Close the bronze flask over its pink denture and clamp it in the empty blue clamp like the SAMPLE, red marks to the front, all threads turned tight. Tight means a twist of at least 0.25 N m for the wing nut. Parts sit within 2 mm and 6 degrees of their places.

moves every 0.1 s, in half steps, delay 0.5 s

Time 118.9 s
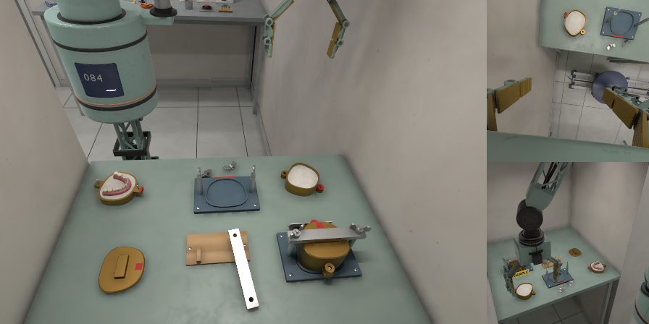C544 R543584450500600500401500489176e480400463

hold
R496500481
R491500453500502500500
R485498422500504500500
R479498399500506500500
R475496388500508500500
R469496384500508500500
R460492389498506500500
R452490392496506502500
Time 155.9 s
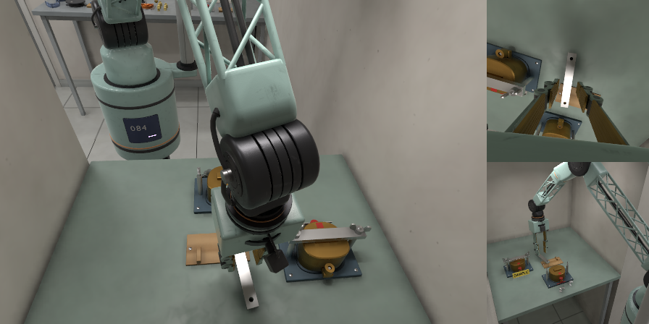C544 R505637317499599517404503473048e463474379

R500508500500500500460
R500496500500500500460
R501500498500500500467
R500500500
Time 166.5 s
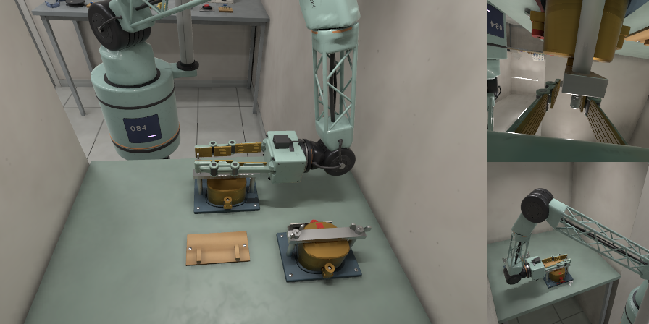C544 R479620373401500489511500401042e526511406

R500512500
R500516500
R500516500
R500510500
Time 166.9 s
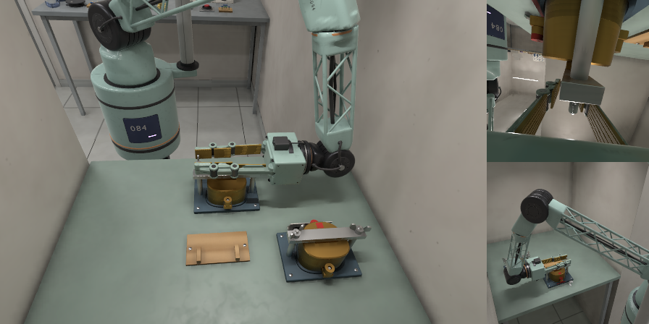C544 R479622373401500489511500401042e526513406

hold
hold
R500500500500500500514
hold
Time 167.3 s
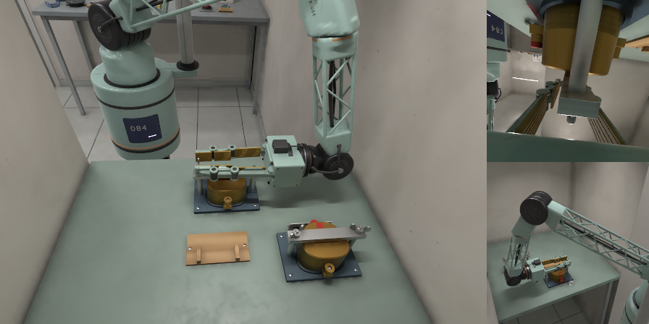C544 R479625373401500489511500401042e527515405

hold
hold
hold
hold
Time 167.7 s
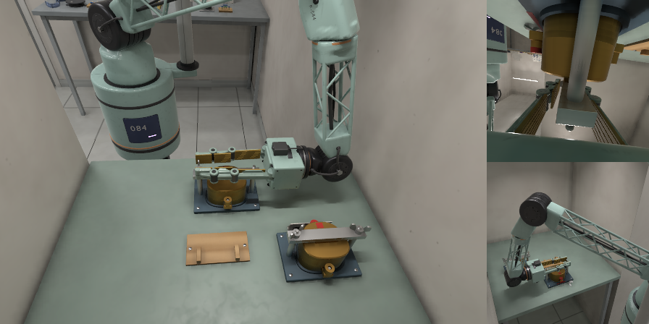C544 R479626373401500489511500401042e527516405

R508498501502500480500
R518494502504500461500
R522490505506500451500
R523496501506500451500
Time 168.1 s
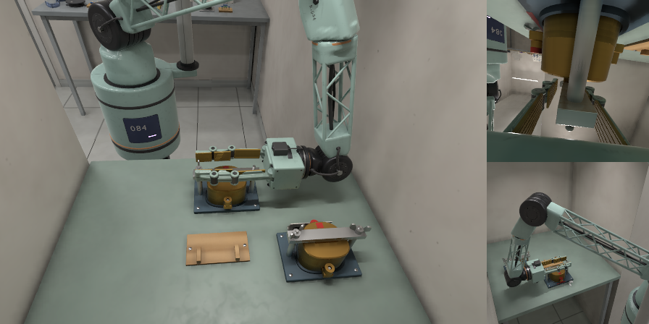C544 R479626373401500489511500401056e527516405

R516492503506500451500
R512492502506500449488
R506494502506502449500
R503496499506502449479
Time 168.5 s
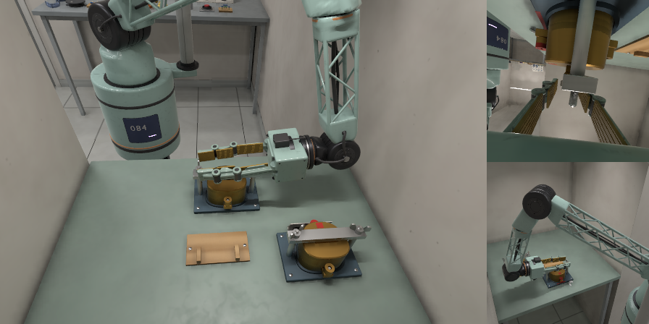C544 R483625373404525489511500401056e521500410

R501496498506502449500
R500496500506502449492
R498496499506502451500
R498496499508500452491
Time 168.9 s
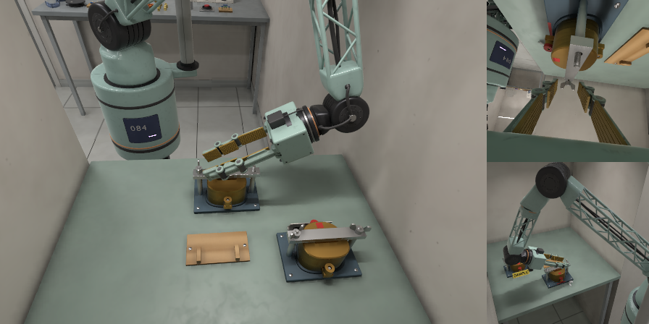C544 R485624374416553490512500401047e506477416

R498494499508500450500
R496494499508502450491
R496494501508502450500
R498496499506502451490
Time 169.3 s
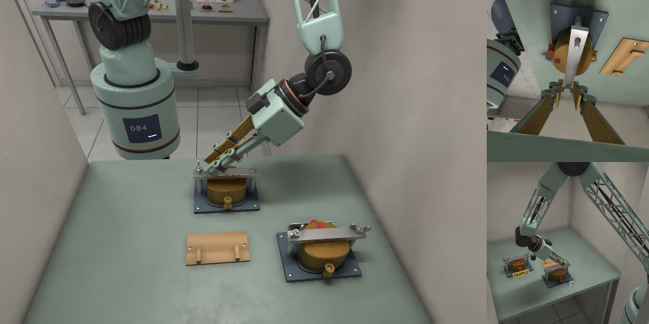C544 R485623374442581493511499401024e486458420

R498496499507502454500
R496496501506500458500
R490496491504500468500
R485496482
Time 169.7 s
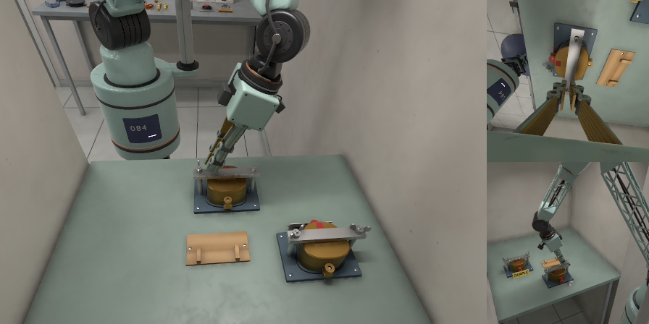C544 R484623374470595497511500401009e464444423

R484502465
R483502454
R470502465500502500500
R449502494500506500500
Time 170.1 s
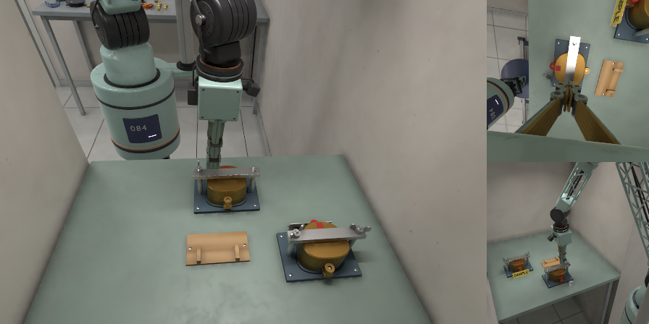C544 R483622373498600499511499401000e448437424

R436498517497510501500
R434500522497510501500
R459500535499508502500
R493500546501508503500
